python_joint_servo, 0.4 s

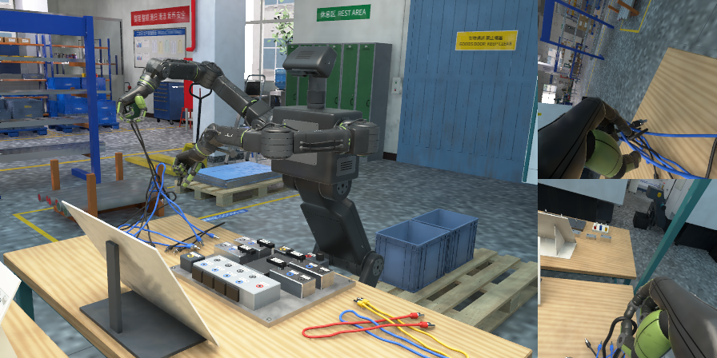R joints -22 127 31 92 109 -53 53, 540 -352 408, 12 32 -94, 93 -38 -1, 0, tips 18 36 106, 19 52 108, 6 45 63, -10 43 56, -22 41 51. L joints 91 -12 -92 84 65 -49 -4, 395 -279 200, 46 -8 -88, 18 98 0, 14, tips 15 -26 124, 15 -67 125, 6 -44 74, -10 -40 66, -21 -39 59. Torso joints 453. Base. Camera 1358 1113 612, -69 -69 -23, -71 70 3
right.servo_j([-0.386, 2.213, 0.538, 1.611, 1.911, -0.926, 0.929])
right.gripper.move(0.000)
right.move_thumb(0.018, 0.036, 0.106)
right.move_index(0.019, 0.052, 0.108)
right.move_middle(0.006, 0.045, 0.063)
right.move_ring(-0.010, 0.043, 0.056)
right.move_little(-0.022, 0.041, 0.051)
left.servo_j([1.581, -0.209, -1.611, 1.468, 1.136, -0.854, -0.064])
left.gripper.move(0.014)
left.move_thumb(0.015, -0.026, 0.124)
left.move_index(0.015, -0.067, 0.125)
left.move_middle(0.006, -0.044, 0.074)
left.move_ring(-0.010, -0.040, 0.066)
left.move_little(-0.021, -0.039, 0.059)
torso.move(0.453)
base.move(0.000, 0.000, 0.000)

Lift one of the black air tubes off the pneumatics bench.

right.servo_j([-0.385, 2.217, 0.543, 1.602, 1.919, -0.935, 0.923])
right.move_thumb(0.018, 0.043, 0.103)
right.move_index(0.020, 0.046, 0.104)
right.move_middle(0.006, 0.044, 0.063)
right.move_little(-0.021, 0.041, 0.051)
left.servo_j([1.555, -0.170, -1.638, 1.517, 1.100, -0.705, -0.317])
left.move_index(0.015, -0.067, 0.126)
left.move_middle(0.006, -0.043, 0.074)
torso.move(0.449)
